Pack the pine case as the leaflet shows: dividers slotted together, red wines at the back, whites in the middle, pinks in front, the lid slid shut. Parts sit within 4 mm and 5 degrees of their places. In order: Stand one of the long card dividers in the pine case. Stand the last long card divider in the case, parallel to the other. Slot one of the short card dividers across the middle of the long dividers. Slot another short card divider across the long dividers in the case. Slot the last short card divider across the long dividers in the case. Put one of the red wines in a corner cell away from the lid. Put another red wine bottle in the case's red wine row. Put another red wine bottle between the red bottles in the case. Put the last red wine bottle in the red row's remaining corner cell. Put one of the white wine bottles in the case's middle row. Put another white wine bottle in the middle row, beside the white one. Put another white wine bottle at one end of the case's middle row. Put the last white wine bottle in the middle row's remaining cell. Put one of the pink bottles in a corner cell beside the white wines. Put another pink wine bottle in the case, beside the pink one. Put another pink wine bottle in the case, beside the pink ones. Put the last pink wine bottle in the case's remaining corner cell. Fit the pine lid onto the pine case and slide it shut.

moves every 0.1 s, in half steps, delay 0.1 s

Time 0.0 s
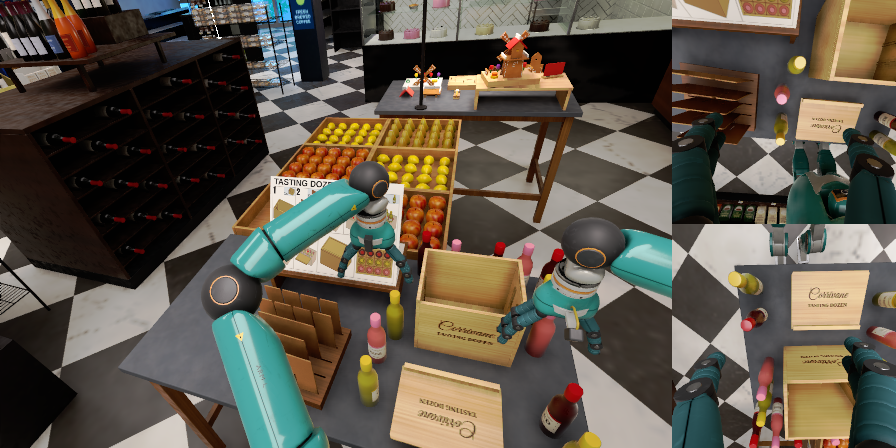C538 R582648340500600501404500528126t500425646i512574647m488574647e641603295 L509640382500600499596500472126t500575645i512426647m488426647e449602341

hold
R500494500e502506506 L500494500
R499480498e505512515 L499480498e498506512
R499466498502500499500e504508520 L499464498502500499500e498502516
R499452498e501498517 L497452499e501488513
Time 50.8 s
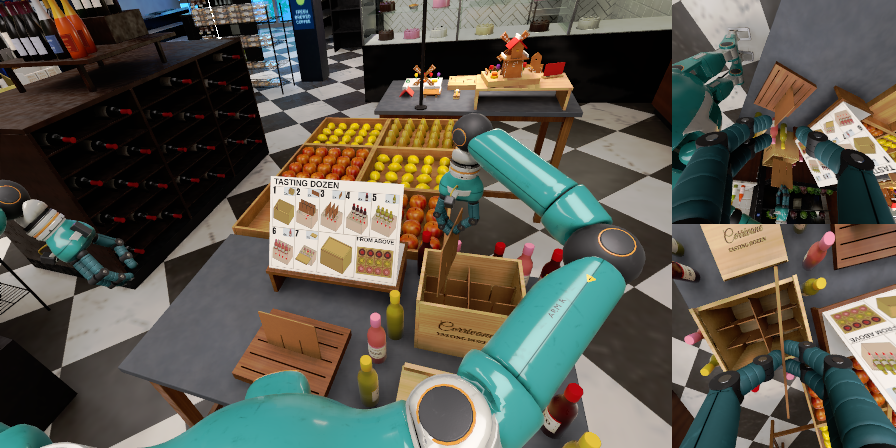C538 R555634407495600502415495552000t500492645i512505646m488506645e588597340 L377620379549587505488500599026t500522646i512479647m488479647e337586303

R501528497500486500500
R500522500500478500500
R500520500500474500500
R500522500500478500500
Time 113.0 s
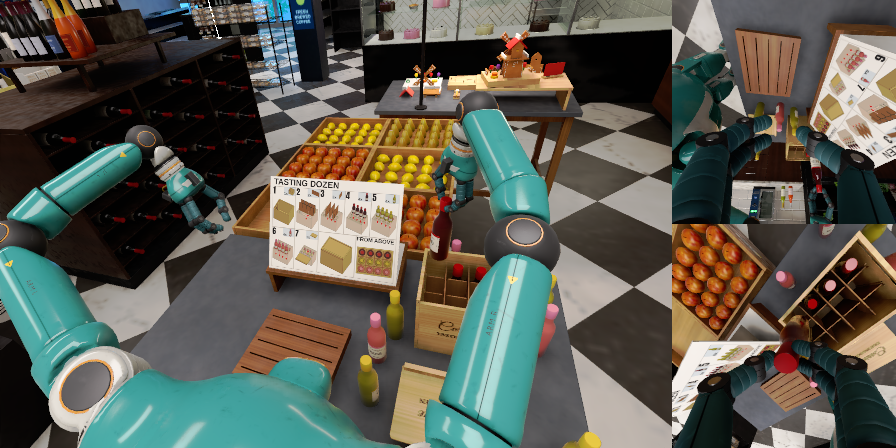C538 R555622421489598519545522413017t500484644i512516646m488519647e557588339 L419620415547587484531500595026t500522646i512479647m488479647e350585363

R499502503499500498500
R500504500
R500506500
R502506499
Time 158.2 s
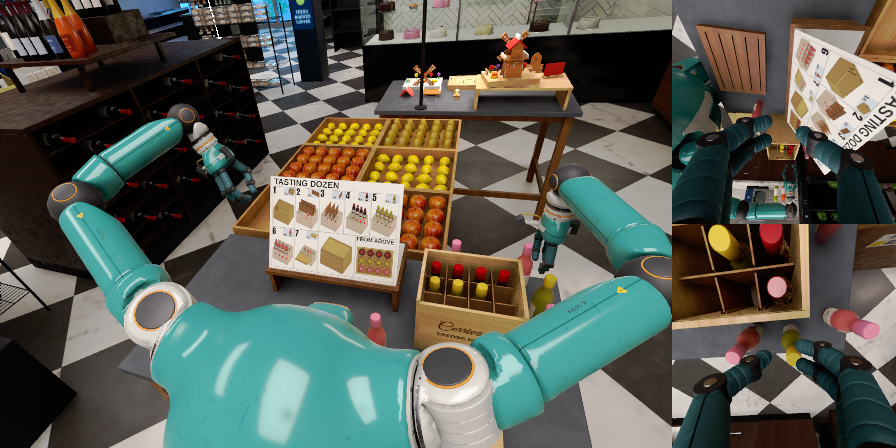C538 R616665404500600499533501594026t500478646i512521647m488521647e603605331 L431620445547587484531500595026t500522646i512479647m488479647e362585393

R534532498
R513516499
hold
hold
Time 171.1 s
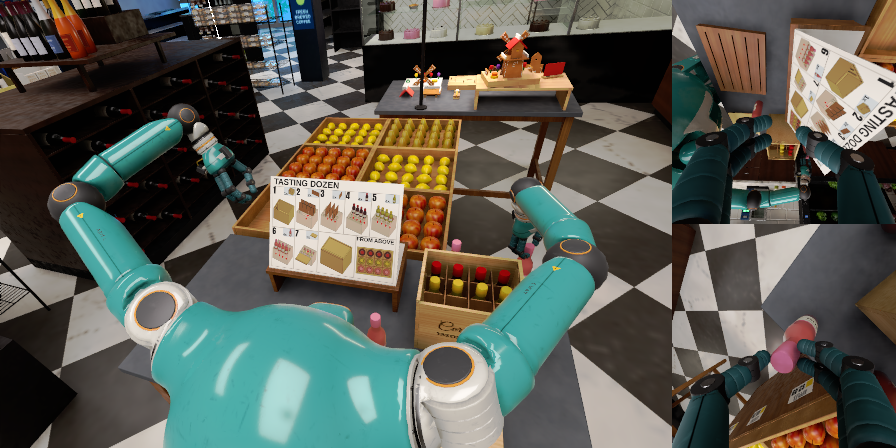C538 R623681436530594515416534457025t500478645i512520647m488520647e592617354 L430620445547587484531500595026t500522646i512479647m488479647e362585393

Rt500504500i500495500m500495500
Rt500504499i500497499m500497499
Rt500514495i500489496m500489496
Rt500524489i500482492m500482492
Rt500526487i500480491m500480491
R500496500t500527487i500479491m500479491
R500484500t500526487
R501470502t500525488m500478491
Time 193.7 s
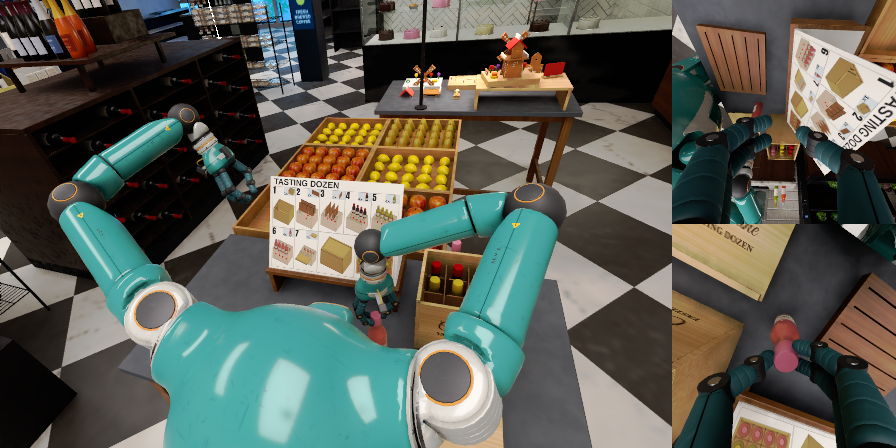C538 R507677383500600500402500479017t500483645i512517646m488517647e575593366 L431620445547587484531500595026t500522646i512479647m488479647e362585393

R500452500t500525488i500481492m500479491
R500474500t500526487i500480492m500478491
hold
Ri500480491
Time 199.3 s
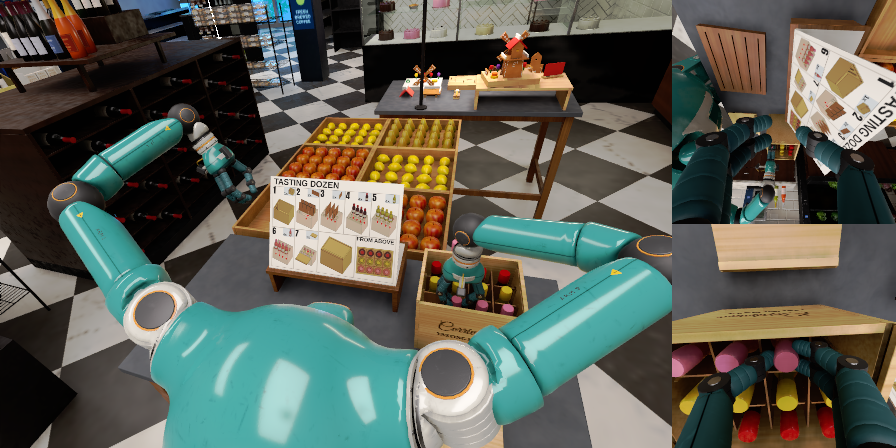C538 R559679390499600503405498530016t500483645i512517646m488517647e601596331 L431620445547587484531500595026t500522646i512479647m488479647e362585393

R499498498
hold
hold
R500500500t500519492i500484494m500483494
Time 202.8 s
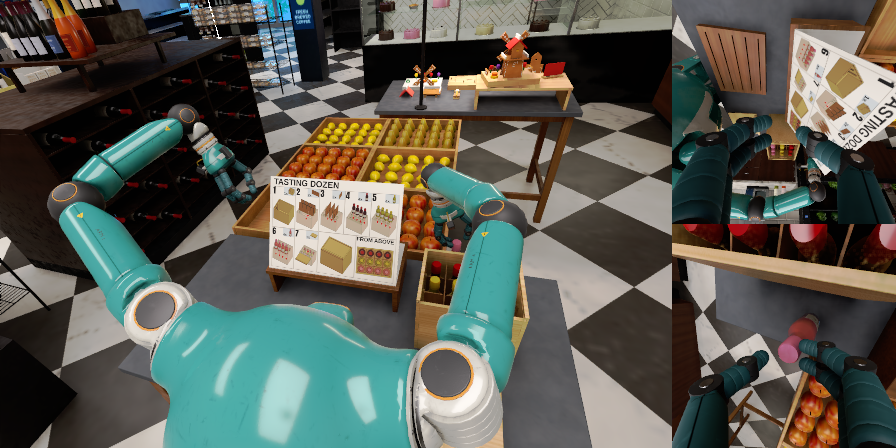C538 R574678446534594498406534504033t500474645i512525646m488525647e566608375 L431620445547587484531500595026t500522646i512479647m488479647e362585393

hold
hold
hold
Rt500504500i500496500m500495500
Rt500505500i500495500m500494500
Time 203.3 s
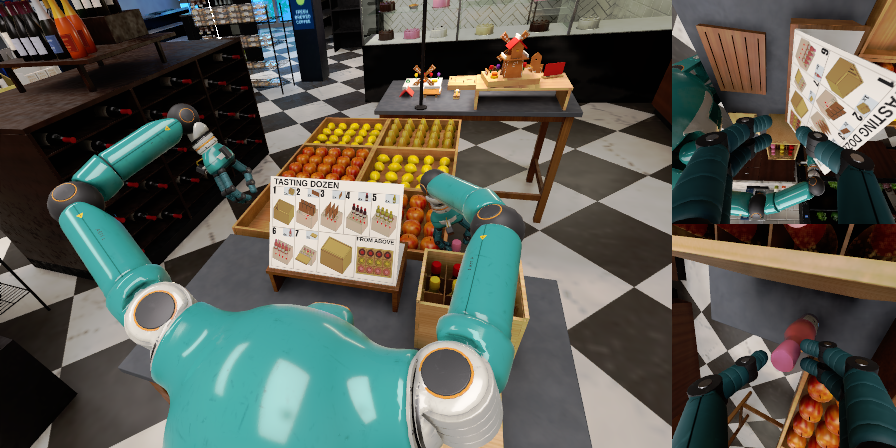C538 R574681446534594499406534505035t500473645i512526646m488526647e566610375 L430620445547587484531500595026t500522646i512479647m488479647e362585393

Rt500505500
Rt500505500i500495500m500494500
Rt500505500i500495500m500494499
Rt500501500i500495500m500499499
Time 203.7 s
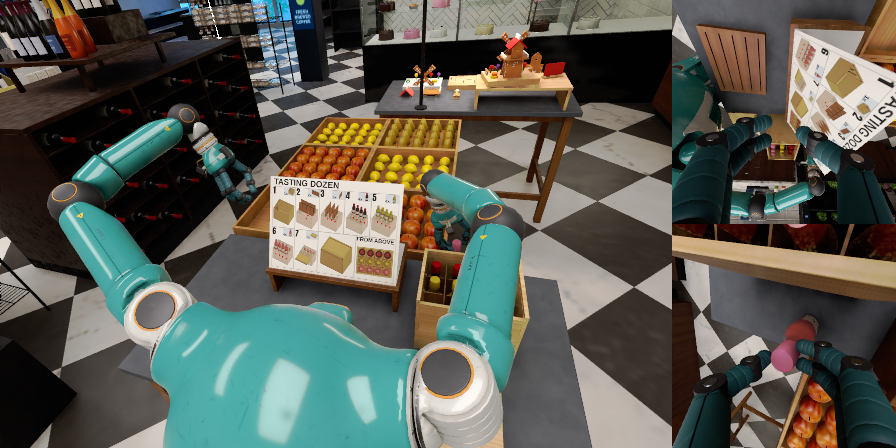C538 R574681446534594499406534505024t500479646i512521647m488520647e566610375 L430620445547587484531500595026t500522646i512479647m488479647e362585393

Rt500505498i500496499m500495498
Rt500516494i500489496m500488496
Rt500525489i500483493m500481493
Rt500519492i500486495m500485495
R502498499t500519492i500485495m500484495
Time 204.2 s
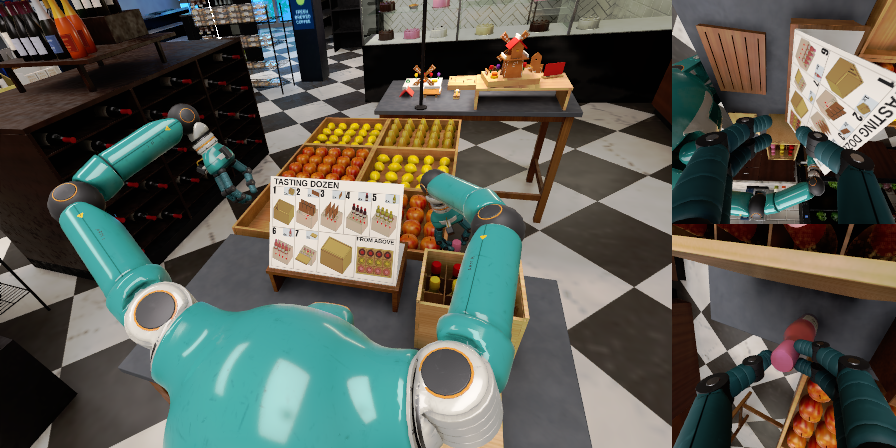C538 R574681446534594499406534505020t500481645i512519647m488518646e566610375 L431620445547587484531500595026t500522646i512479647m488479647e362585393

R502486499t500519491i500485494m500483494
R500472500499500498500t500520491i500484494
R498452501t500520491i500482493m500482493
R498446501t500522490i500480492m500480492
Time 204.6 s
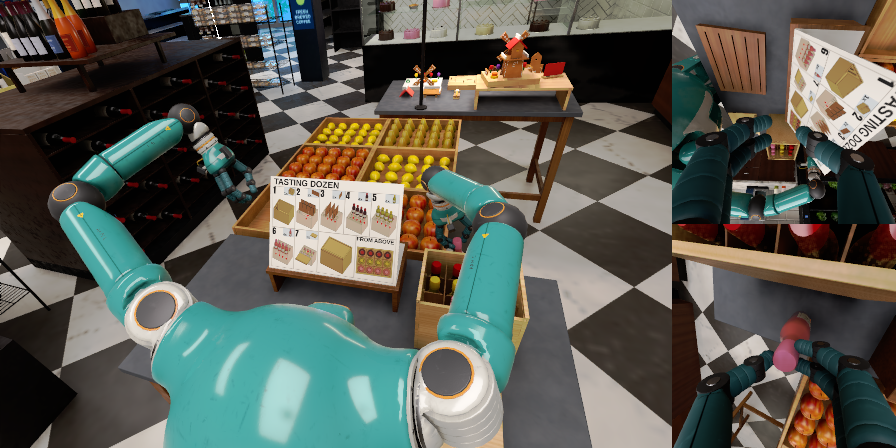C538 R574678446534594498406534504018t500483644i512519647m488517647e567609375 L431620445547587484531500595026t500522646i512479647m488479647e362585393

R500462500t500524488i500478490m500478491
hold
R500498500
hold
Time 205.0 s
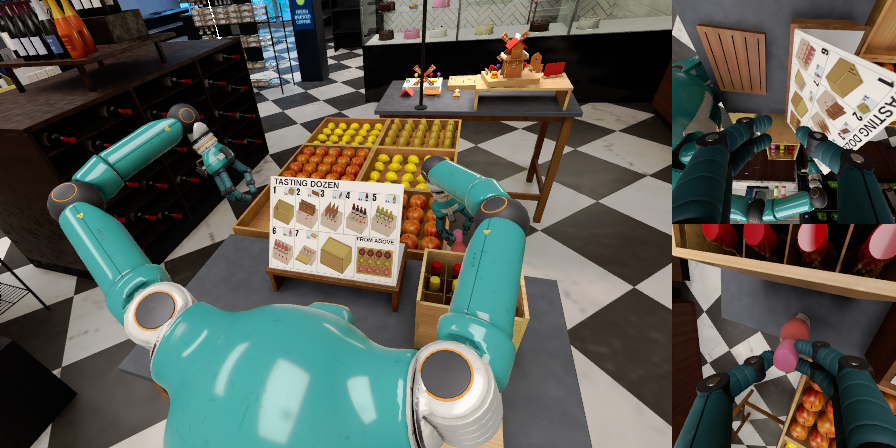C538 R574672446534594498406534504018t500483644i512519647m488517647e567605374 L431620445547587484531500595026t500522646i512479647m488479647e362585393

R499492498
R496470495500506500500e493480499
R495444493500512500500e490468498
R492414491500518500500e489456496
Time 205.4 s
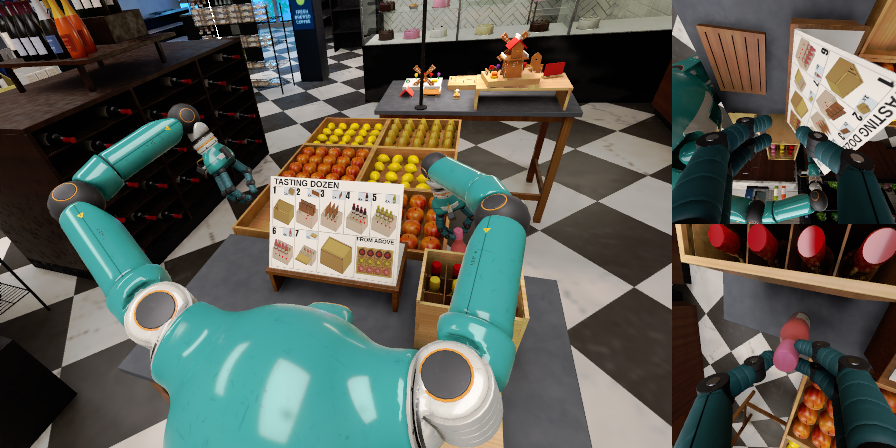C538 R574667446534594497406534507018t500483644i512519647m488517647e566604374 L431620445547587484531500595026t500522646i512479647m488479647e362585393

R491398484498522501500e488452497
R489384485501524502500e481448495
R488380483501528502500e471450497
R485384476499536503500e463456501
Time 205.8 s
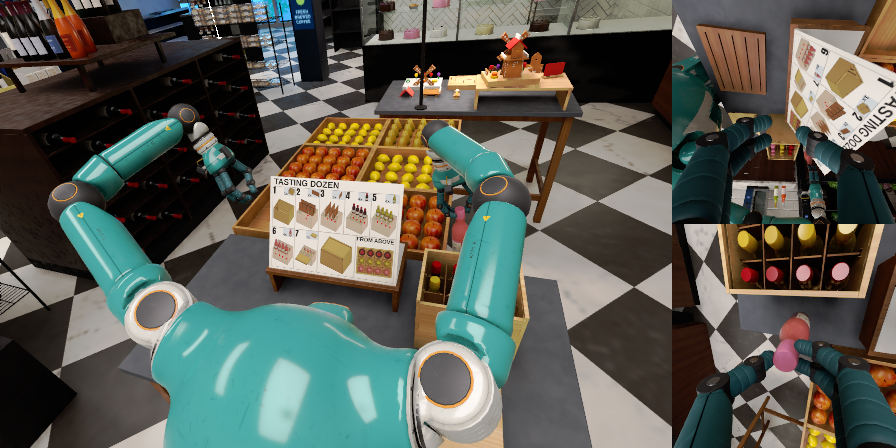C538 R571641442532594492409533526018t500483644i512519647m488517647e562590373 L431619445547587484531500595026t500522646i512479647m488479647e362585393

R482396469498546501500e462464503
R478416464500558500500e471468499
R474444459501564502500e489478494
R476472456501568502500e512484486
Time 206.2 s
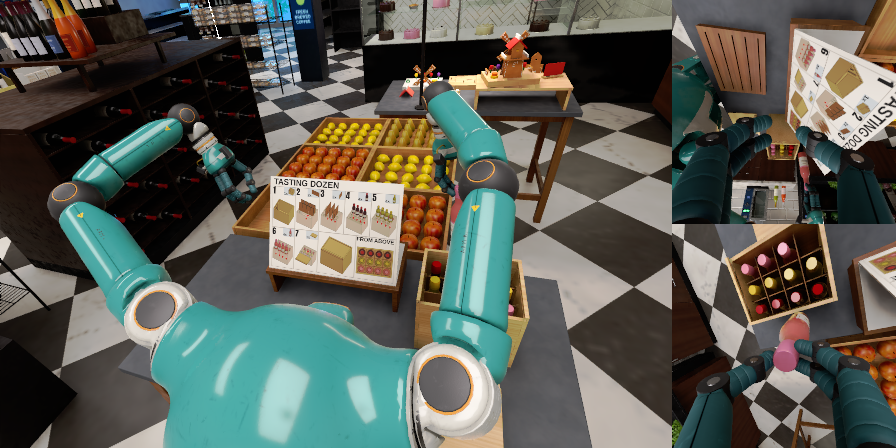C538 R567623434524595480427531561018t500483644i512519647m488517647e557584372 L430620445547587484531500595026t500522646i512479647m488479647e362585393

R478488455503568501500e525476476
R476500456503568501500
R474496455503570501500
R476500454503570501500
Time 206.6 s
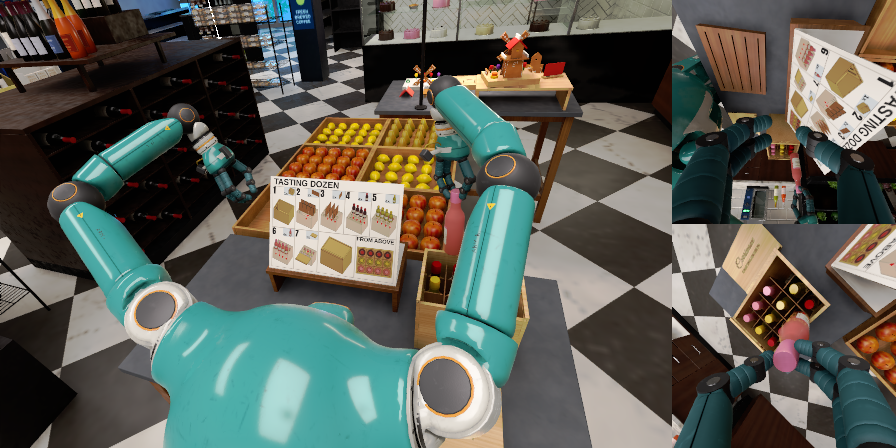C538 R561622424511596473467529590018t500483644i512519647m488517647e564579366 L431620445547587484531500595026t500522646i512479647m488479647e362585393

R476498456503568501500t500523490i500477490
R476498456503570501500
R476498454503570501500e542480451
R476498454504568498500e541478443
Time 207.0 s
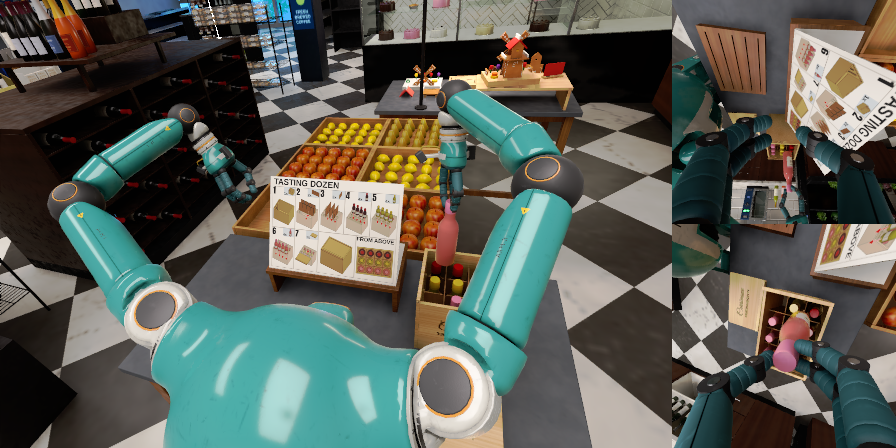C538 R556622415498596474510527596018t500483644i512519647m488517647e572577360 L431620445547587484531500595026t500522646i512479647m488479647e362585393

R476496454504570498500e538478442
R476498454502570499500e536482441
R476498454502568499500e533482440
R477496458502562499500e527484442
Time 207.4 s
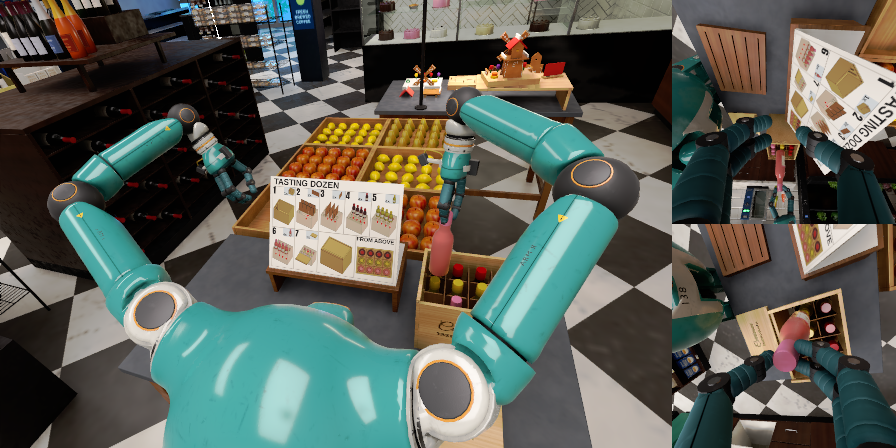C538 R551623405487597480557524579018t500483645i512519647m488517647e581573347 L431620445547587484531500595026t500522646i512479647m488479647e362585393

R480498463502556499500e522488451
R483494470502544499500e515488459
R488500477499534498500e510492472
R493496488501522497500
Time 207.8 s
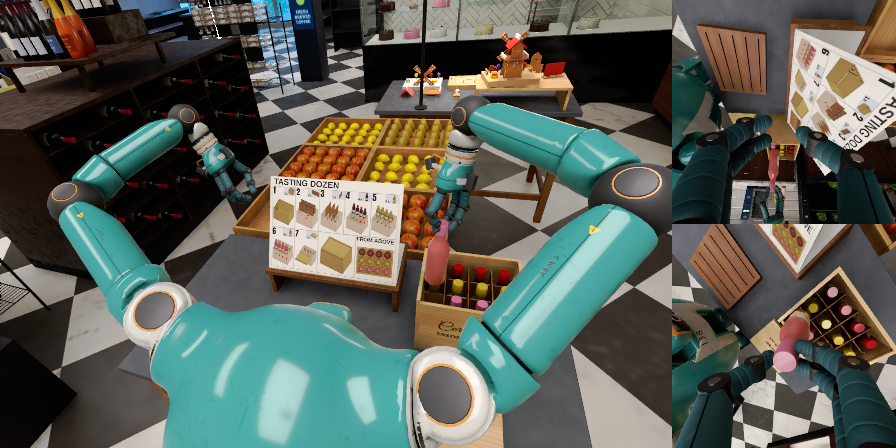C538 R546623397481597488582522552018t500483645i512519647m488517647e586570336 L430620445547587484531500595026t500522646i512479647m488479647e362585393

R497500493500512500500
hold
R499496498500502500500
R499502498
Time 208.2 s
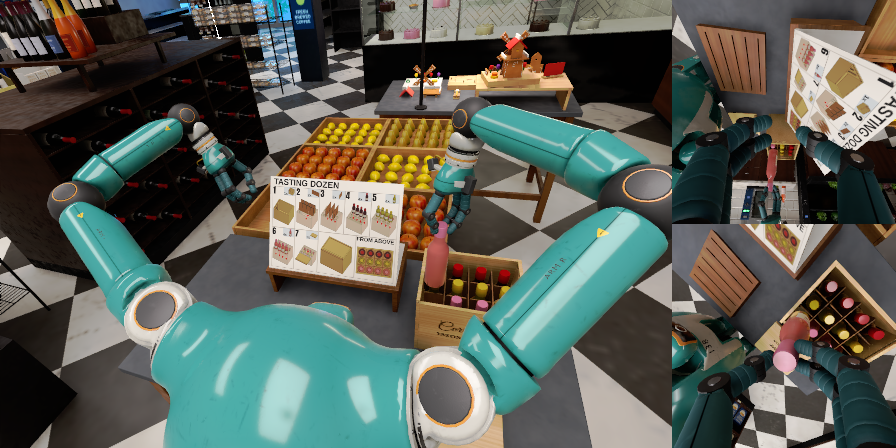C538 R546622396481598490587522545018t500483645i512519647m488517647e587569333 L431620445547587484531500595026t500522646i512479647m488479647e362585393

R500504500
R500506500
R500506500
R500504500
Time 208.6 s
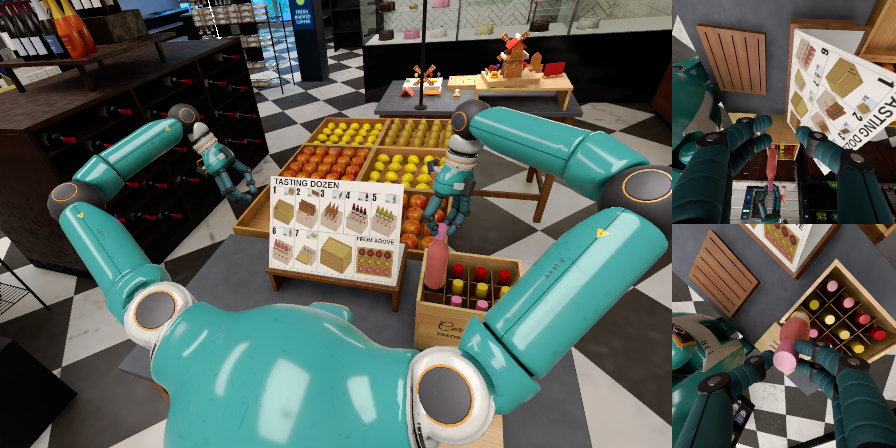C538 R545624396481598490587522545018t500483645i512519647m488517647e587569334 L431620445547587484531500595026t500522646i512479647m488479647e362585393

R500502500
hold
R500500500
hold
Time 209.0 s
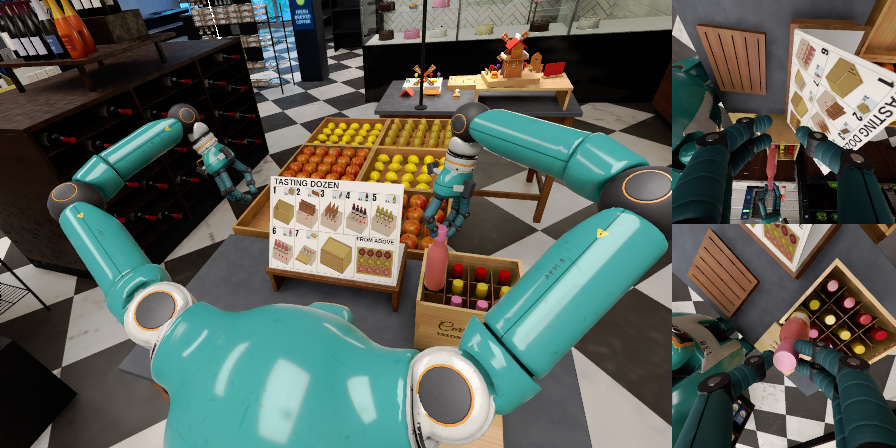C538 R545625396481598490587522545018t500483645i512519647m488517647e587570334 L431620445547587484531500595026t500522646i512479647m488479647e362585393

hold
R500514496496500502500
R499534494493500503500
R500560496t500522489i500476489
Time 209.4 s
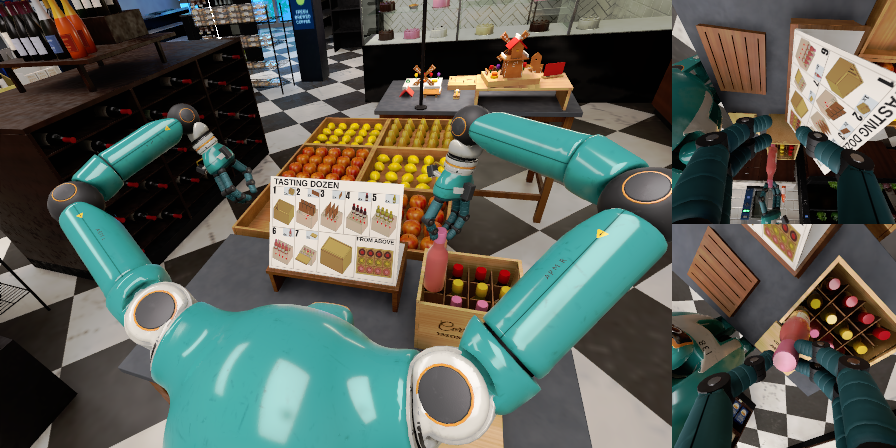C538 R545629395480597487586524544018t500483645i512519647m488517647e588571334 L430620445547587484531500595026t500522646i512479647m488479647e362585393

R500580500498500501500
R500590500e510526513
R500594500e508526514
R500594500e507528517
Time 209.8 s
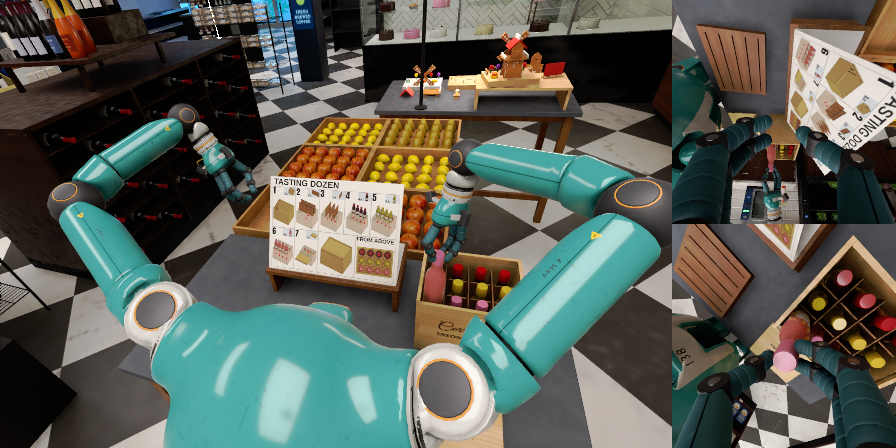C538 R545645395479597486586525544018t500483644i512519647m488517647e590576337 L431620445547587484531500595026t500522646i512479647m488479647e362585393

R500594500e507532521
R500592500e506534524
R500584500e505534522
R500568500e502526519
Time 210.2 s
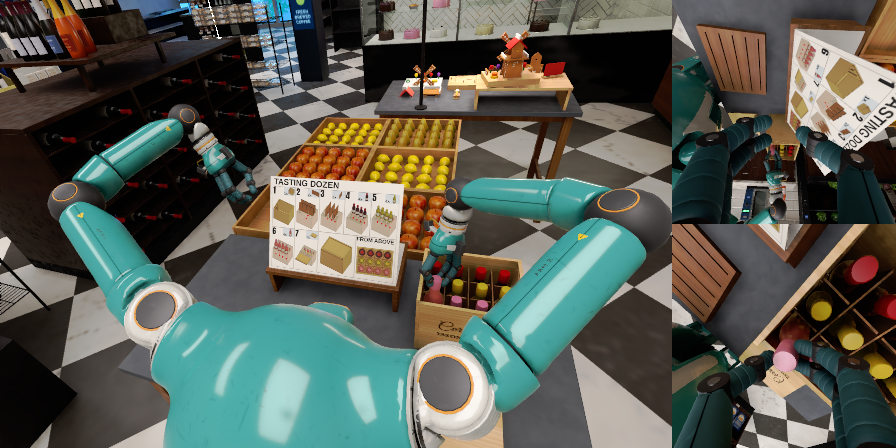C538 R545669395479597486586525544018t500483644i512519647m488517647e591585343 L431620445547587484531500595026t500522646i512479647m488479647e362585393

R499554498e500522515
R499540498e500518511
R500526500e501512506
R501514502e500506504
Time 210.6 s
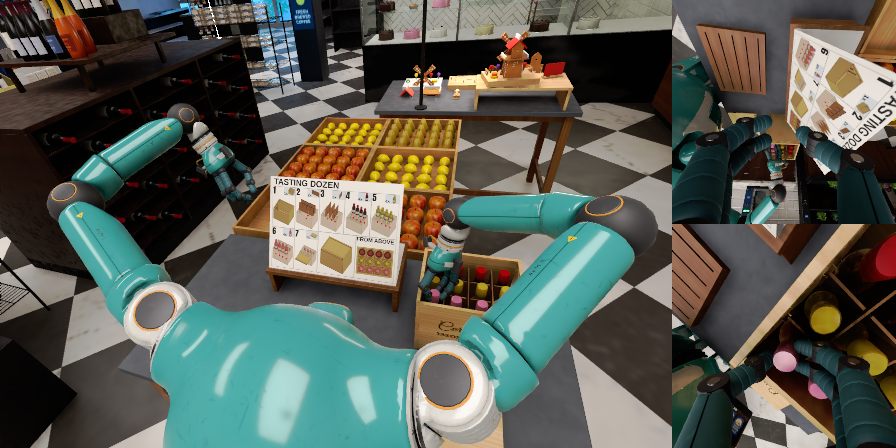C538 R545678395479597486586525544018t500483644i512519647m488517647e592588345 L430620445547587484531500595026t500522646i512479647m488479647e362585393

hold
R500496500
hold
hold
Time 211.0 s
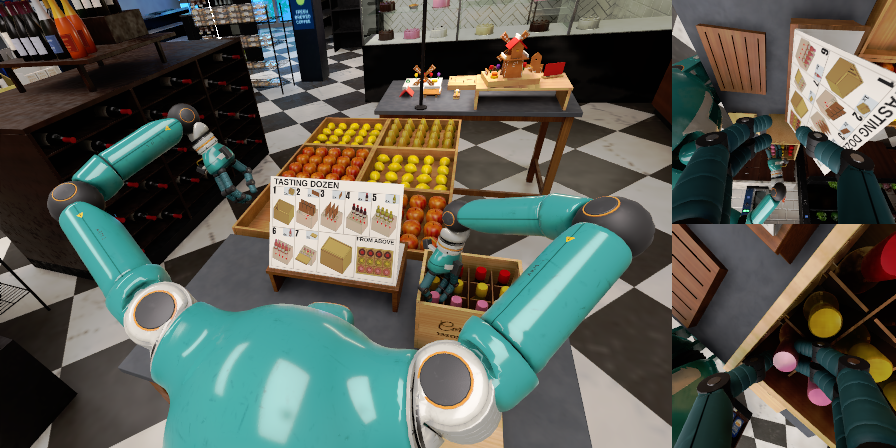C538 R545679395479597486586525544018t500483644i512519647m488517647e591589346 L431620445547587484531500595026t500522646i512479647m488479647e362585393

R502498499
R501498497
R501500497
hold
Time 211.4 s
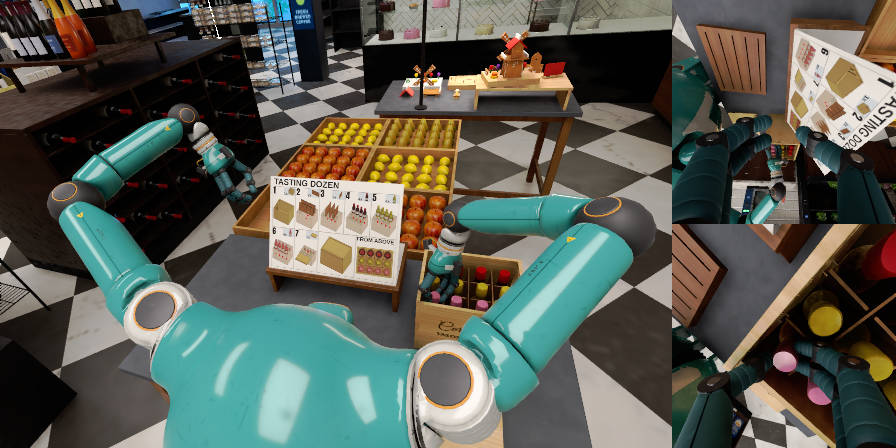C538 R545679394479597486586525544018t500483644i512519647m488517647e592589345 L431620445547587484531500595026t500522646i512479647m488479647e362585393

R500500500
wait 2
R500502500t500511496i500487495m500489496
Rt500501500i500500501m500499500
Rt500499500i500502500m500502500
Rt500498500i500503500m500503500
hold
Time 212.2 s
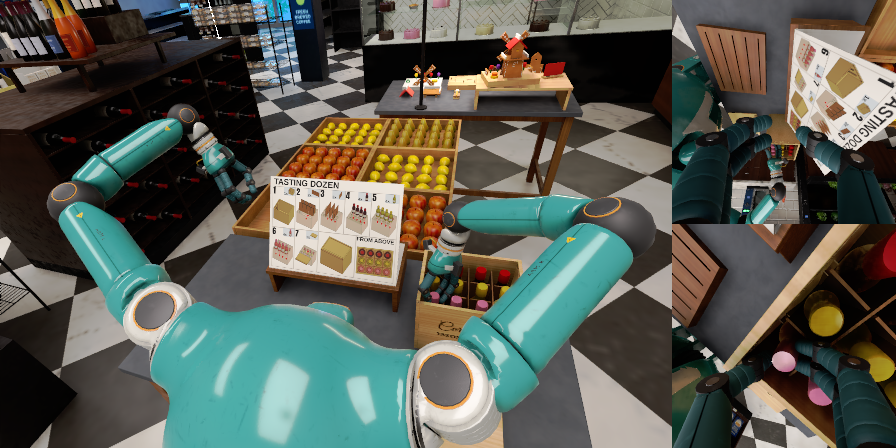C538 R545679394479597486586525544022t500481645i512520647m488518647e592589345 L430620445547587484531500595026t500522646i512479647m488479647e362585393

hold
R501486502
R503458503t500501499
R506432504500496500500i500499500
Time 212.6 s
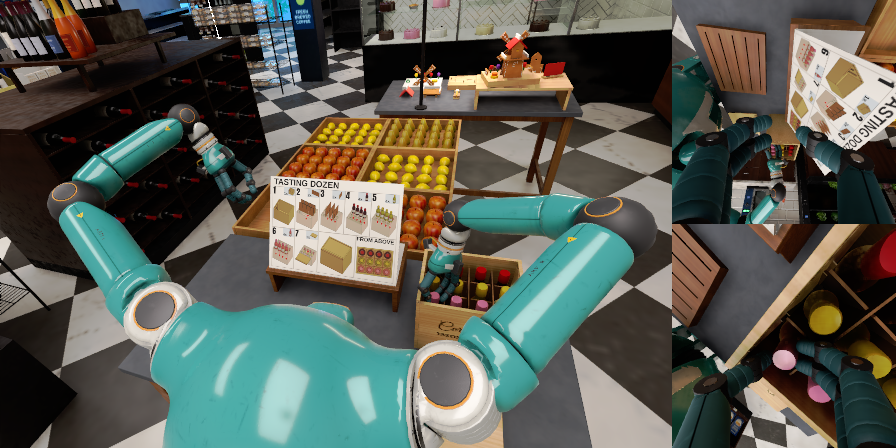C538 R546675395479597486586525544024t500480645i512522647m488520647e592587344 L431620445547587484531500595026t500522646i512479647m488479647e362585393

R509424507500488500500i500499500m500502500
R511434510502470499500t500499501e488474498
R511456515503450497500t500498501m500501500
R507470517504436494500
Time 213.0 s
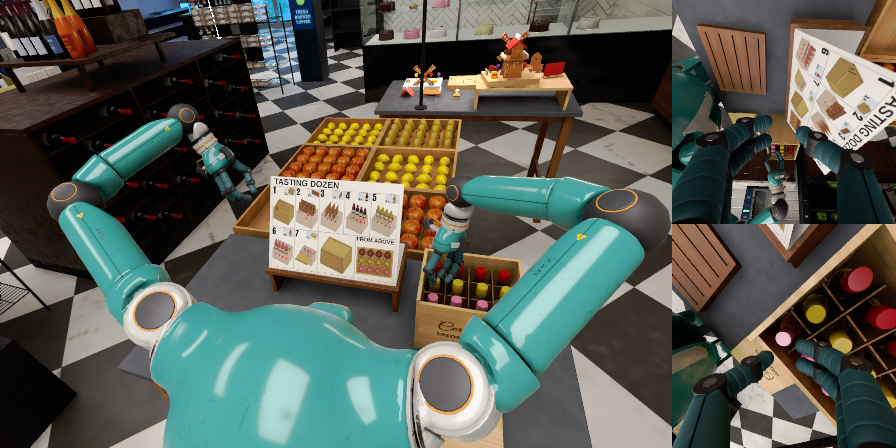C538 R548662397484597484575523562024t500479645i512521647m488521647e590582343 L431620445547587484531500595026t500522646i512479647m488479647e362585393

R507474517505430496500
R509476516507430497500
R510476513507432497500e489492509
R510476513507430497500e490490507
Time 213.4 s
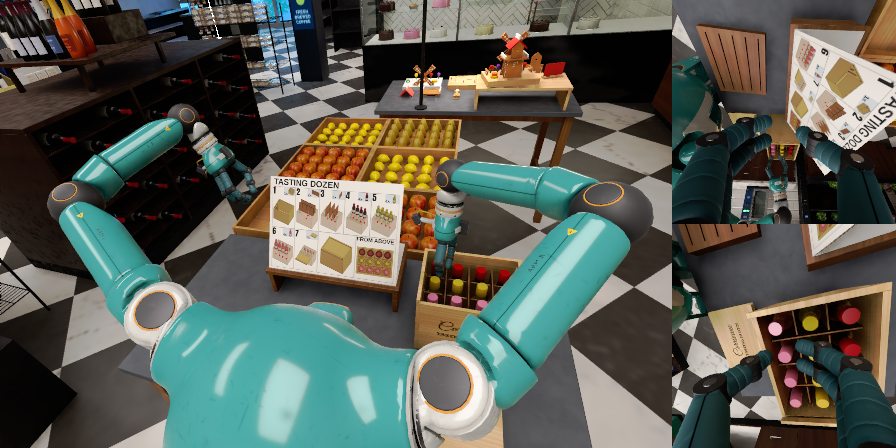C538 R550656400496599483534517593025t500479645i512521647m488521647e588582346 L431620445547587484531500595026t500522646i512479647m488479647e362585393

R509474516508430499500e494494502
R508476514506430499500e500498500
R510474513507430501500e502498495
R510476513508432503500e504500494
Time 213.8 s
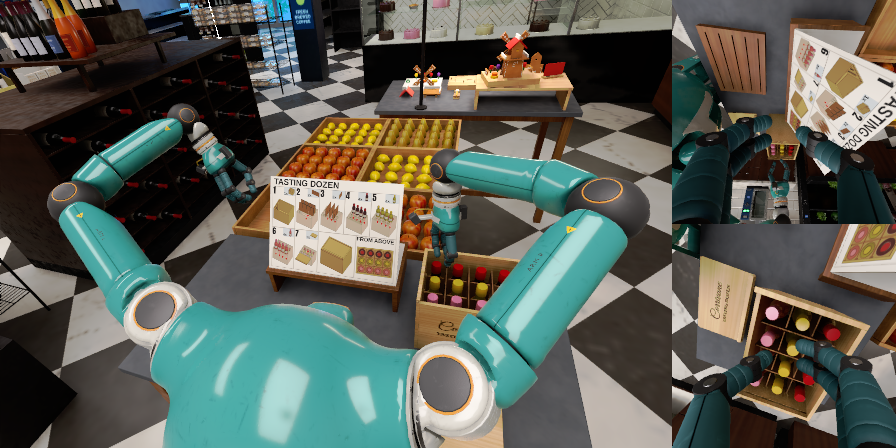C538 R552651403504599489481512598025t500479645i512521647m488521647e587581346 L430620445547587484531501595026t500522646i512479647m488479647e362585393

R511474515508432503500e505498491
R512478512506430504500e506502493
R511476515504430505500
R511474515505430507500
